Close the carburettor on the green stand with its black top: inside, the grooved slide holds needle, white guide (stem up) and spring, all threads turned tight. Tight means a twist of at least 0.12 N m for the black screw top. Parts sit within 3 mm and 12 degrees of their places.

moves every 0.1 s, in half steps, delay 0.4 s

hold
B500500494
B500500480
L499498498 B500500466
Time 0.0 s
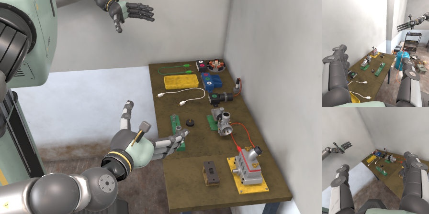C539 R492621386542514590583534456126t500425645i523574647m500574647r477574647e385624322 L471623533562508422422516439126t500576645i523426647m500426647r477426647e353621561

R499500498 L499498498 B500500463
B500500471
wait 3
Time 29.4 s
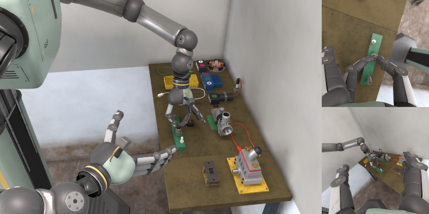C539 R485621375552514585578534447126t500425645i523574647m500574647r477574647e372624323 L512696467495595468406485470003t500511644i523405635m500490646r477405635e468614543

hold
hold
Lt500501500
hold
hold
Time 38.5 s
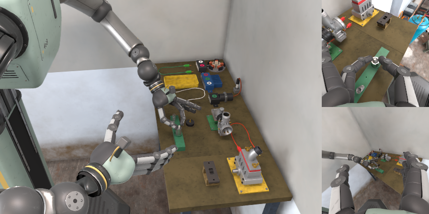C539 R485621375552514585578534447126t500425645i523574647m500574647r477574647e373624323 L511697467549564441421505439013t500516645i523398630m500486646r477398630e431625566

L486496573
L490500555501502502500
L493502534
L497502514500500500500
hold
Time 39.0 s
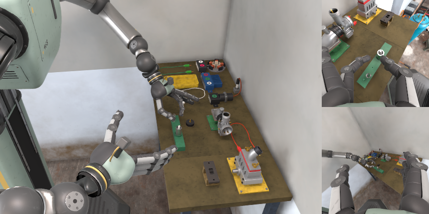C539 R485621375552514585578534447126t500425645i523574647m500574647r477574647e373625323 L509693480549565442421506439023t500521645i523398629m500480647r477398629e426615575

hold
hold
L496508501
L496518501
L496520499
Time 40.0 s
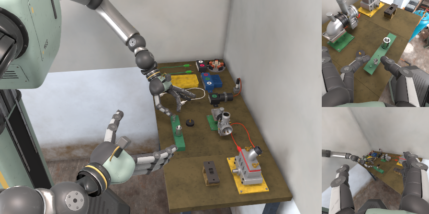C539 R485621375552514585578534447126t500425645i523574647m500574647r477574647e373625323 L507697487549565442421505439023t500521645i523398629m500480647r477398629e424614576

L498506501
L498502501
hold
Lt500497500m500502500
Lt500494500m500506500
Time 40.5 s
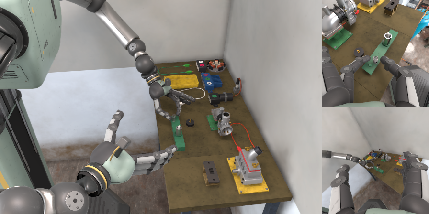C539 R485621375552514585578534447126t500425645i523574647m500574647r477574647e373625323 L507702486549565442421505440023t500521645i523398629m500480647r477398629e424617574

hold
Lt500494500m500506500
Lt500497499m500503499
Lt500495498i500504503m500507497r500504503
Lt500495498i500506505m500507497r500506505
Li500506505r500506505
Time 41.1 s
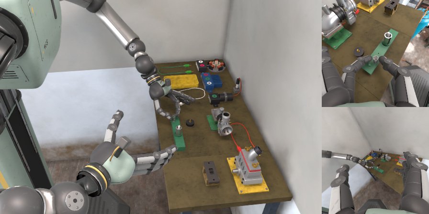C539 R485621375552514585578534447126t500425645i523574647m500574647r477574647e373625323 L507702487549565442421505440014t500517645i523398629m500485647r477398629e424617574

Li500506505r500506505
Li500506505r500506505
Li500506504r500506504
Li500503502r500503502
L498490501
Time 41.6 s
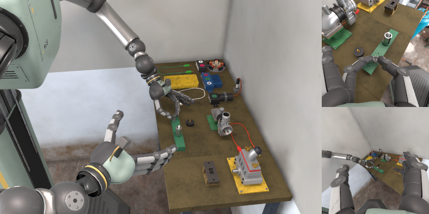C539 R485621375552514585578534447126t500425645i523574647m500574647r477574647e373625323 L507702487549565442421505440009t500514645i523404635m500488646r477404635e424617574

L498480501i500502501r500502501
L498472501
L498466501
L498458501i500502501r500502501
L498450501
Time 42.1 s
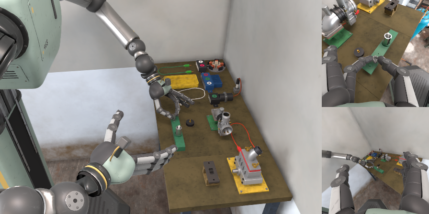C539 R485621375552514585578534447126t500425645i523574647m500574647r477574647e373625323 L507700487549565442421505439009t500514645i523410639m500488646r477410639e424616575

L498456501
L497470499
L498486501
hold
hold
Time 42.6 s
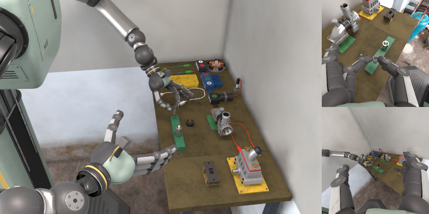C539 R485621375552514585578534447126t500425645i523574647m500574647r477574647e373625323 L507690487549565442421506439009t500514645i523413640m500488646r477413640e423612577

L502498487
L503498473e517510489
L508498452
L512498434
L511498430
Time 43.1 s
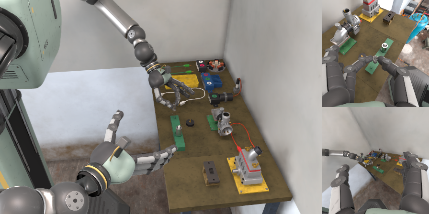C539 R485621375552514585578534447126t500425645i523574647m500574647r477574647e373625323 L507688486549565442421505439009t500514645i523413640m500488646r477413640e423610578

L511498441
L506506464
L502514482
L499518496
L498518501
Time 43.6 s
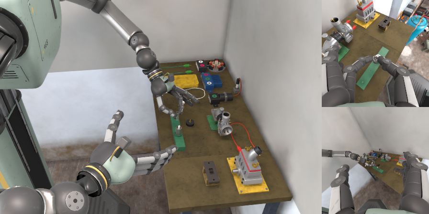C539 R485621375552514585578534447126t500425645i523574647m500574647r477574647e373624323 L511688470549565442421505439009t500514645i523413640m500488646r477413640e431619570

L498516501
L498514501
L498516501
L498516501t500497499m500504499
L498510501t500499500m500501500
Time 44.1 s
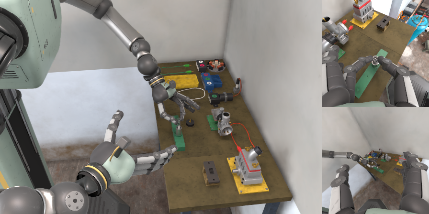C539 R485621375552514585578534447126t500425645i523574647m500574647r477574647e373624323 L511692468549565442421505440009t500514645i523413640m500488646r477413640e432622568

Lt500501500m500499500
hold
Lt500501500
Lt500502500m500499500
Lt500503500m500498500
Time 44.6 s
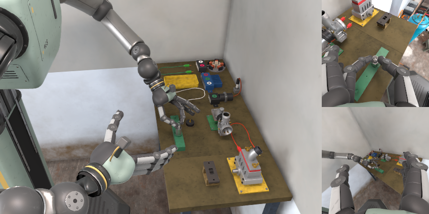C539 R485621375552514585578534447126t500425645i523574647m500574647r477574647e373624323 L511695468549565442421505440010t500514645i523413640m500487647r477413640e432624567

hold
Lt500502500i500492495m500498500r500492495
Li500489492r500489492
Lt500501500i500488492r500488492
Li500492494m500499500r500492494
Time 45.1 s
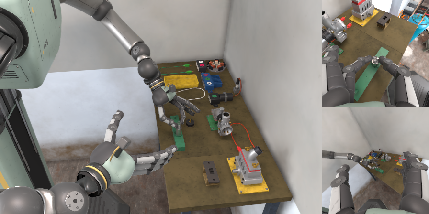C539 R485621375552514585578534447126t500425645i523574647m500574647r477574647e373624323 L511695468549565442421505440015t500517645i523413640m500485646r477413640e432624567

Li500495496r500495496
hold
Li500498498r500498498
Lt500502500m500498500
L498498501506504498500t500505500i500499499m500495500r500499499
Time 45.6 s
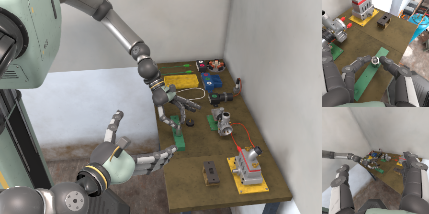C539 R485621375552514585578534447126t500425645i523574647m500574647r477574647e373624323 L511695468549565442421505440018t500519645i523399630m500483647r477399630e432624567

L498498501512510498500t500508500m500492500
L499496498523520494500
L501492497533528490500
L501492497539536490500e553478487
L501494497543542489500
L502492499543546489500
L500494500542546493500
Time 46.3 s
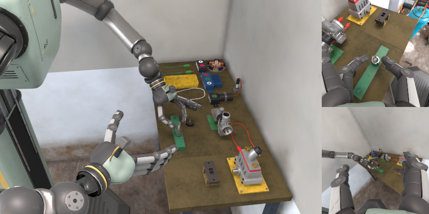C539 R485621375552514585578534447126t500425645i523574647m500574647r477574647e373624323 L511695468546570445416513447031t500525645i523397629m500476647r477397629e434623566

L499496498541548496500
L501496496539550497500
L501498497537552497500
L501498497536552500500
L499498498535554502500e565472445
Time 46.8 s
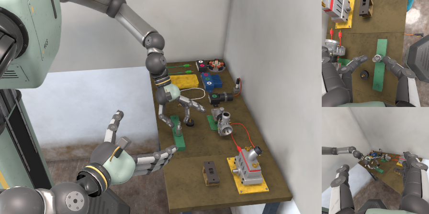C539 R485621375552514585578534447126t500425645i523574647m500574647r477574647e373624323 L511694468534585459406533491034t500527645i523397629m500475647r477397629e449618561

L499498498531554504500
L501498497528554507500e557468439
L499500496527556509500e562452435
L499500496525552510500e562436435
L500500500522544509500e550440439
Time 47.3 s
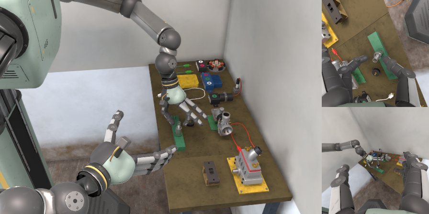C539 R485621375552514585578534447126t500425645i523574647m500574647r477574647e372624323 L512693467517596479419526552034t500527645i523397629m500475647r477397629e469611546

L500498500515532507500e532458454
L498498501508520505500
Le509488484
L496498501500502500500
hold
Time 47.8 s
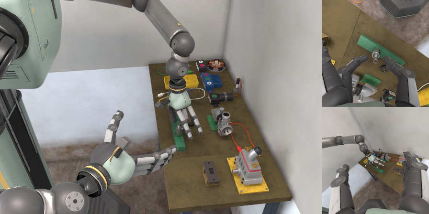C539 R485621375552514585578534447126t500425645i523574647m500574647r477574647e372624323 L512693466503600495448506585034t500527645i523397629m500475647r477397629e481599532

L499500503
hold
L500508500
L499516498
L497520499
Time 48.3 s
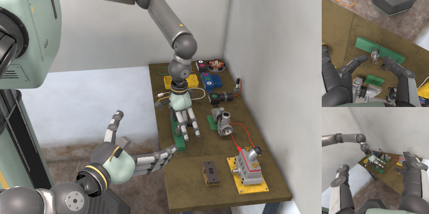C539 R485621375552514585578534447126t500425645i523574647m500574647r477574647e372624323 L512693466501600499456502590034t500527645i523397629m500475647r477397629e483596529

L498520501
L498518501
L498512501
L499506503
hold
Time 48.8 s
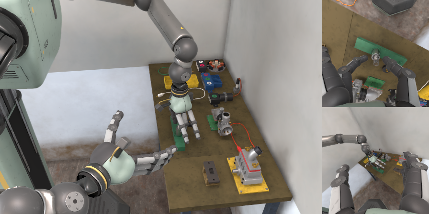C539 R485621375552514585578534447126t500425645i523574647m500574647r477574647e372624323 L512697466501600499456501590034t500527645i523397629m500475647r477397629e483598527

L498500501
Lt500498500m500502500
Lt500495500m500505500
Lt500495500
Lt500495500m500505500
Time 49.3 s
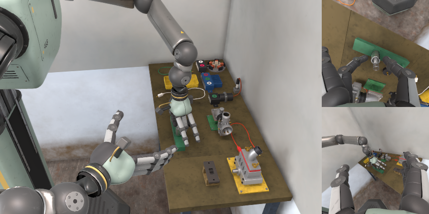C539 R485621375552514585578534447126t500425645i523574647m500574647r477574647e372624323 L512700466501600499455502590034t500527645i523397629m500475647r477397629e483599527

Lt500495500m500505500
Lt500495500m500505500
Lt500497499i500501501m500504499r500501501
Lt500495498i500504504m500508497r500504504
Lt500493497i500506505m500511496r500506505
Li500506505r500506505
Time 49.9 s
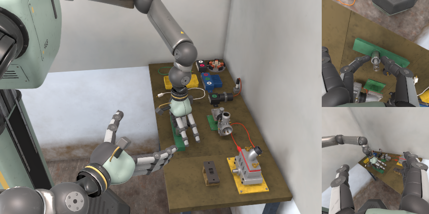C539 R485621375552514585578534447126t500425645i523574647m500574647r477574647e372624323 L512700466501600499455502590022t500521645i523397629m500481647r477397629e483599527

Lt500493498i500506505m500511496r500506505
Lt500493498i500506505r500506505
Li500507505r500507505
L499496503
L499488503
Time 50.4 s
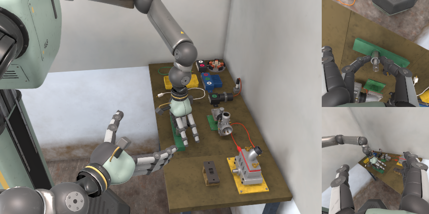C539 R485621375552514585578534447126t500425645i523574647m500574647r477574647e372624323 L512700466501600499455502590017t500518644i523403634m500483646r477403634e483599527

L499476503500502500500i500504502r500503502
L499458503500508500500i500504502r500504502e510466503
L501442502500518500500i500504502e514446503
L507436502502544499500t500492498i500505502m500512496r500503501e515438499
L512440504502570499500i500505502r500504502e513442495
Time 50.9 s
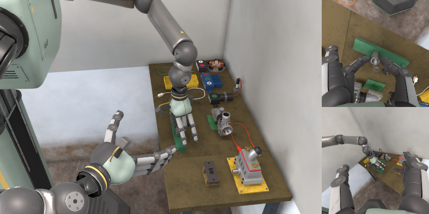C539 R485621375552514585578534447126t500425645i523574647m500574647r477574647e372624323 L512698466501600498456502590017t500518644i523411640m500483646r477411640e483598528

L520448503500580500500i500505502r500505502e512446491
L529454502500584500500i500504502r500505502
L537462504502584499500
L542470504502584499500r500502501
L546476505500584500500
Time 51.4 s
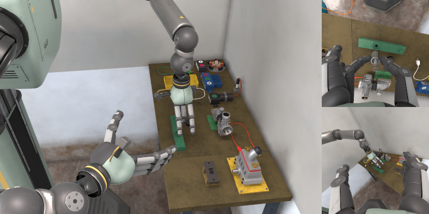C539 R485621375552514585578534447126t500425645i523574647m500574647r477574647e372625323 L515684466500600499494501600017t500518645i523419643m500483646r477417643e486583528

L553480504500584500500
L557486505499584498500
L559488504499584498500
L561490505499584498500
L561490505500586500500
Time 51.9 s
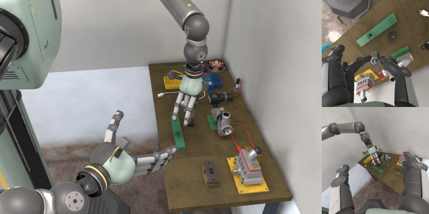C539 R485621375552514585578534447126t500425645i523574647m500574647r477574647e372625323 L526675467499600500566501575017t500518645i523422645m500483646r477422645e489574521

L560490506500586500500
L557488505499584498500
L553486506499578498500
L546486505500568500500
L533488503500552500500e497522446
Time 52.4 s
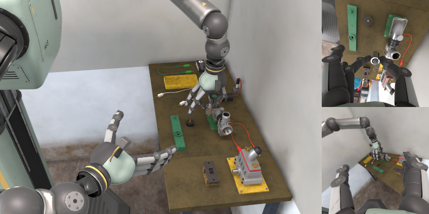C539 R485621375552514585578534447126t500425645i523574647m500574647r477574647e372625323 L543672468498600500600502506017t500518645i523422645m500483646r477422645e490569507

L518492502500532500500
L504496505500514500500
hold
hold
L496498501499500498500
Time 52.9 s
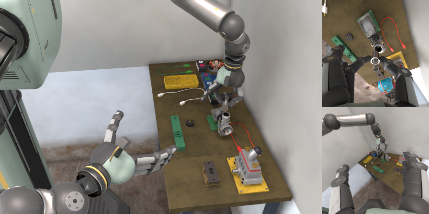C539 R485621375552514585578534447126t500425645i523574647m500574647r477574647e372624323 L556669468498600501585502448017t500518645i523422645m500483646r477422645e490571493

hold
hold
hold
hold
hold
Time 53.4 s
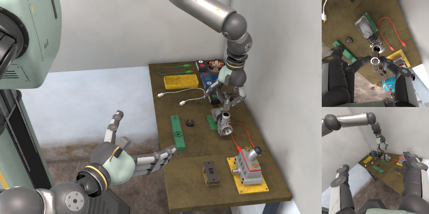C539 R485621375552514585578534447126t500425645i523574647m500574647r477574647e372624323 L556669468499600501583502444017t500518645i523422645m500483646r477422645e490571494

L494498502
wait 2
L497498503
hold
L499502503
L501512504500502500500
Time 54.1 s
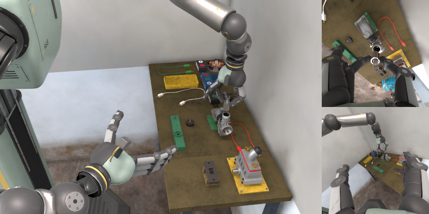C539 R485621375552514585578534447126t500425645i523574647m500574647r477574647e372624323 L556669468499600501583502444017t500518645i523422645m500483646r477422645e490570494

L503518503
L503522503
L501522502
L497524503
L497522503t500494497m500510496
L497520503t500496498i500499499m500506498r500499500
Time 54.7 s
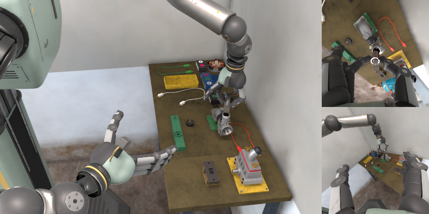C539 R485621375552514585578534447126t500425645i523574647m500574647r477574647e372624323 L557672469499600501583502444017t500518645i523422645m500483646r477422645e490574491

L496518501t500497499i500495498m500505499r500496498
L496516501i500493497r500494497
L497510503498500501500i500493496r500493496
L496504501i500495497
L496498501500500500500
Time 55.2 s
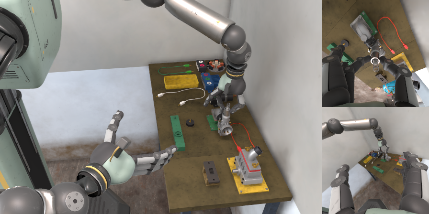C539 R485621375552514585578534447126t500425645i523574647m500574647r477574647e372624323 L557678469499600501583502444017t500518645i523422645m500483646r477421645e489579489

Lr500497499
hold
L497498503t500498499m500503499r500500499
Lt500499500m500501500r500502501
Lt500501500m500499500
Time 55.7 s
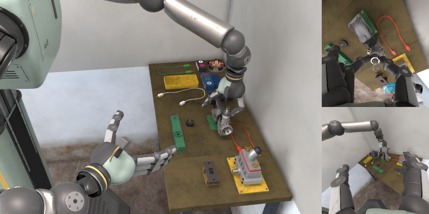C539 R485621375552514585578534447126t500425645i523574647m500574647r477574647e372624323 L557681469498600501583502444018t500519645i523414641m500483647r477414641e489581488

hold
Lt500501500m500499500r500501500
Lt500502500m500499500
Lt500504500i500493495m500496500r500492495
Li500489493r500487492
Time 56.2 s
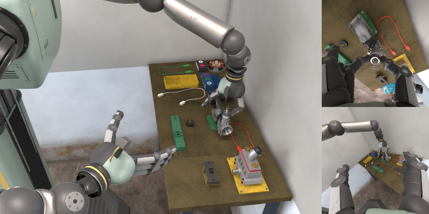C539 R485621375552514585578534447126t500425645i523574647m500574647r477574647e372624323 L557681469498600501583502444020t500519645i523413641m500481647r477413641e489581488

Li500489493r500487491
Li500491493r500492494
Lr500496496
Li500497497r500496497
Li500496496
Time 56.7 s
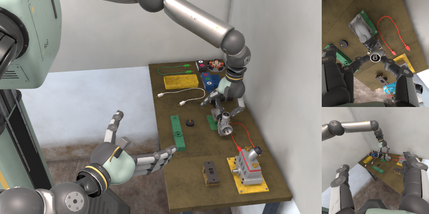C539 R485621375552514585578534447126t500425645i523574647m500574647r477574647e372624323 L557681469498600501583502444027t500523645i523405635m500478647r477404635e489581488

hold
hold
L494496502500490500500t500503500m500498500
L491494505500476500500t500506500m500494500
L486490507500454500500t500509500m500492500
L479488512501434497500
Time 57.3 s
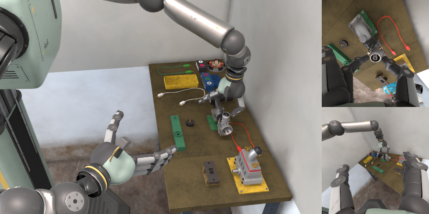C539 R485621375552514585578534447126t500425645i523574647m500574647r477574647e372624323 L557681469498600501583502444028t500523645i523401632m500478647r477398629e489581488

L468490518502422499500
L460494525500416500500
L453500528500412500500
L447504530500412500500
L442514534500412500500
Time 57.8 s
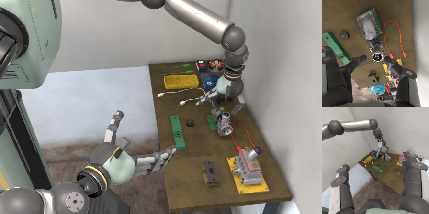C539 R485621375552514585578534447126t500425645i523574647m500574647r477574647e372624323 L555680470499600501596502473042t500531645i523401632m500471647r477397629e490580494

L440522534500412500500e485516576
L442528534500412500500e484514563
L446536532500410500500e483526553
L451546528501410502500
L459552523498414501500
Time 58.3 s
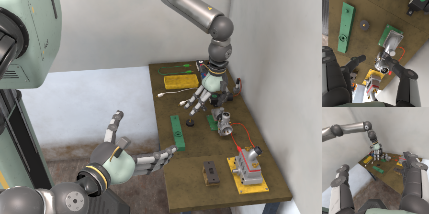C539 R485621375552514585578534447126t500425645i523574647m500574647r477574647e372624323 L542681477499600500586500551046t500533645i523401632m500469647r477397629e489582518

L468556518498418501500
L476554515500426500500
L484542510500444500500
L493526505500466500500
L497512503500484500500
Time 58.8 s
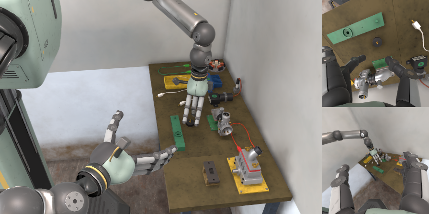C539 R485621375552514585578534447126t500425645i523574647m500574647r477574647e372624323 L528694486500600500514500599046t500533645i523401632m500469647r477397629e482593534

hold
hold
hold
hold
L498498501
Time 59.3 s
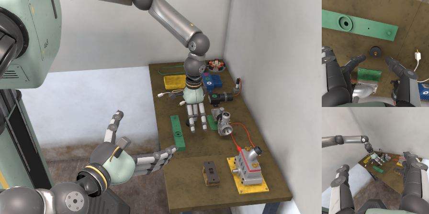C539 R485621375552514585578534447126t500425645i523574647m500574647r477574647e372624323 L526702487500600500477500597046t500533645i523401632m500469647r477397629e480599534

L500498500
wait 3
L496506501
L494516502
L494524502
L496524501
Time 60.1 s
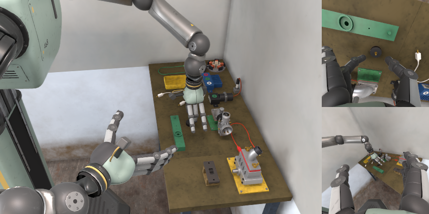C539 R485621375552514585578534447126t500425645i523574647m500574647r477574647e372624323 L526702487500600500477500597046t500533645i523401632m500469647r477397629e480599534

L496522499
L496518501
L499514503
L498512501497498499500
hold
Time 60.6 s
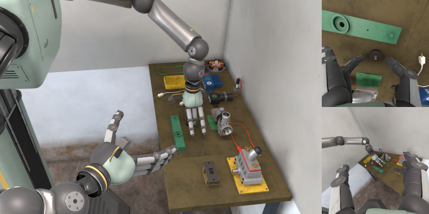C539 R485621375552514585578534447126t500425645i523574647m500574647r477574647e372624323 L525707487500600500477500597046t500533645i523401632m500469647r477397629e480601533

L498502501500500500500
hold
Lt500496500i500497497m500505500
Lt500493500m500506500
Lt500489500
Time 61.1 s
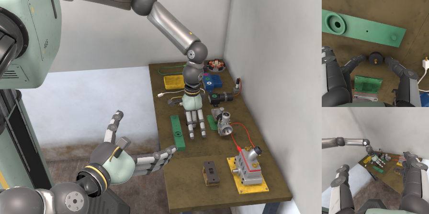C539 R485621375552514585578534447126t500425645i523574647m500574647r477574647e372624323 L525710487500600500477500597046t500533645i523401632m500469647r477397629e479603532

L497502503t500495500m500506500
Lt500495500m500506500
Lt500496499m500506498
Lt500487497i500498499m500517494r500504504
Lt500480493i500502501m500527488r500506505
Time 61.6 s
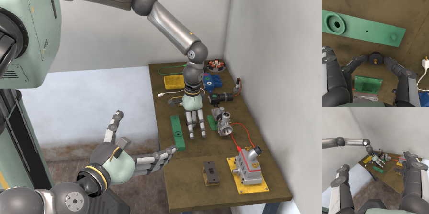C539 R485621375552514585578534447126t500425645i523574647m500574647r477574647e372624323 L525710487500600500477500597035t500528645i523401633m500475647r477397629e479603532

Lt500477491i500505504m500529486r500506505
Lt500477491i500506505m500529487r500506505
Li500507505r500506505
Li500506504m500530487r500507505
Li500504503
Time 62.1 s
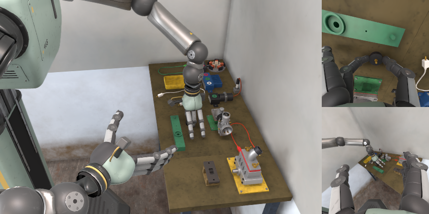C539 R485621375552514585578534447126t500425645i523574647m500574647r477574647e372624323 L525710487500600500477500597028t500525645i523403634m500479646r477402633e479603532

L498494501i500505503
L498484501t500479492r500504503
L500462500499492498500i500502501r500505503
L504438499500478500500i500502501m500530486r500503502e505472513
L512416498500460500500i500503501r500500499e510462509
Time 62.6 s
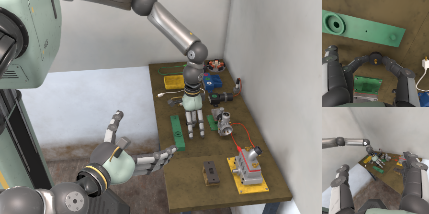C539 R485621375552514585578534447126t500425645i523574647m500574647r477574647e372624323 L525711487500600500477500597028t500524644i523410639m500479646r477410639e479603532

L520402491500442500500r500501500e515450501
L531402485499428503500i500503502r500502501e524434485
L545408477499418503500i500504502r500505503e534422460
L558422473501412504500e535422437
L567438467501408502500i500501500r500502501e534424418
